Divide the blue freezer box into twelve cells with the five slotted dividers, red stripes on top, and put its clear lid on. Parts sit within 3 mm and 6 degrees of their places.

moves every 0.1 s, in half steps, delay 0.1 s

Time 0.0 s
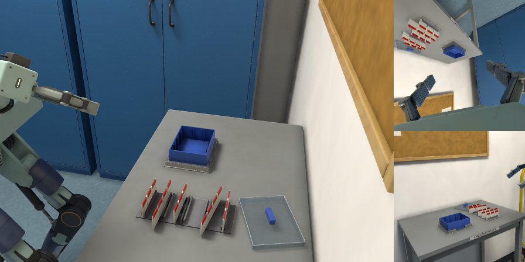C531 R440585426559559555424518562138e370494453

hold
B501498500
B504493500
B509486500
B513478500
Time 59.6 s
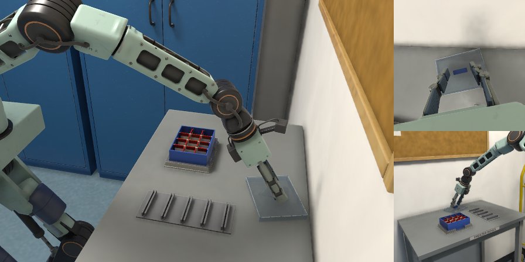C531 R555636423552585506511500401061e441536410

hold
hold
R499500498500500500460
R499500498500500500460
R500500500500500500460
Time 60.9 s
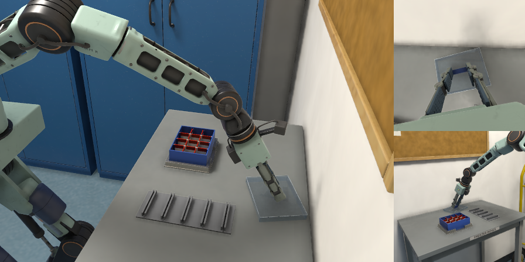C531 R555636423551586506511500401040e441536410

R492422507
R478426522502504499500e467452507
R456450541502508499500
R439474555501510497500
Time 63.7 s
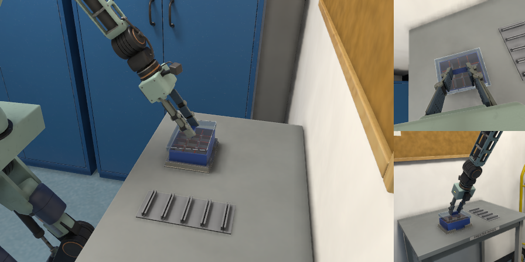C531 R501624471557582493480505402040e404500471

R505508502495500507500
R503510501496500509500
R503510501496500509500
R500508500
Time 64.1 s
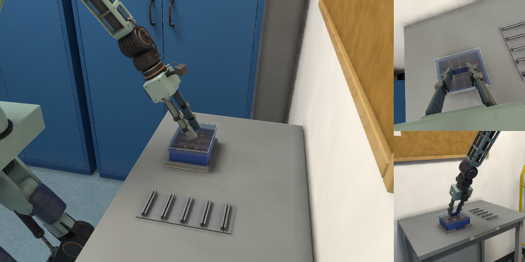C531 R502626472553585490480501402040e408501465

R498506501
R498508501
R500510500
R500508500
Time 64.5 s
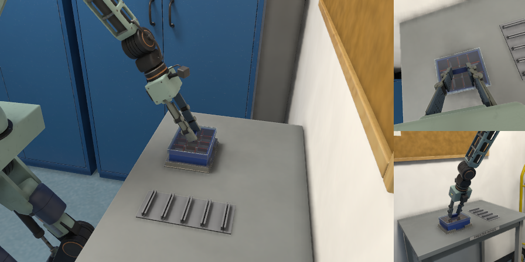C531 R502628472551586490480500402040e410502465

R499506498
hold
hold
R500500500500500500500
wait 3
R500500500500500500521
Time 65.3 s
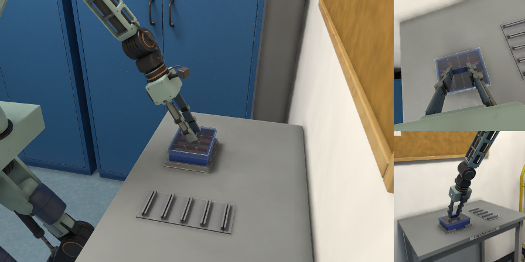C531 R502628472551586490480500402040e410502465

hold
hold
hold
hold
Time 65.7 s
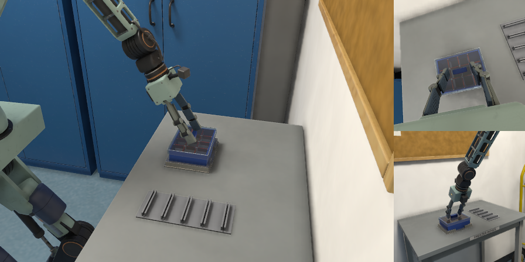C531 R502628472551586490480500402061e410502465

hold
R500498500
R499490498
R497478499
R489460501
R480448505
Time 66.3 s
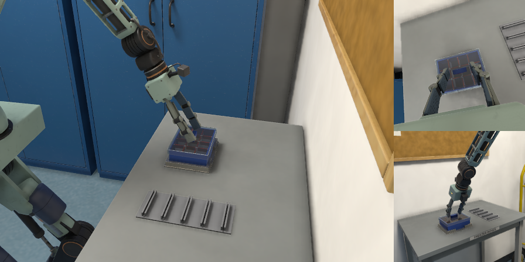C531 R502626472551586490480500402061e409501463

R469442506
R467448507
R472460507
R480474505
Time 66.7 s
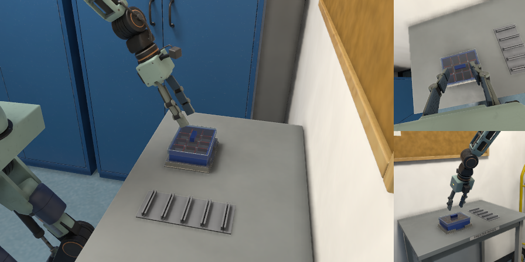C531 R496614473551585490480500402061e399495457

R490486503
hold
hold
hold
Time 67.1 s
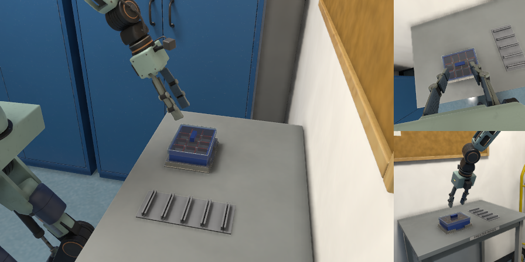C531 R493610473551586490480500402061e395494455

hold
hold
hold
hold
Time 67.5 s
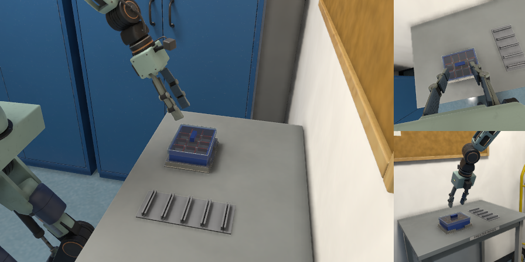C531 R493610473551586490480500402061e395494456

hold
hold
hold
hold
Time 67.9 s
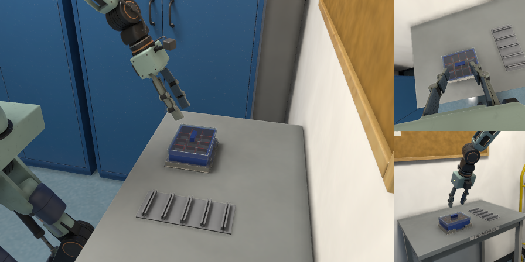C531 R493610473551586490480500402061e395494456

done
